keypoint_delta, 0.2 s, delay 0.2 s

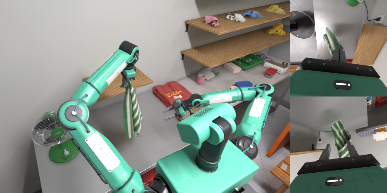R 138 807 852, -84 54 -4, 10 8 -99, 54. L -104 539 801, -16 98 14, -46 -20 86, 2. Base. Camera 1974, 0 61 79, 100 -1 0

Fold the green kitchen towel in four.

R510510488498492509486477498 L501499500501501496497500504 B500500500
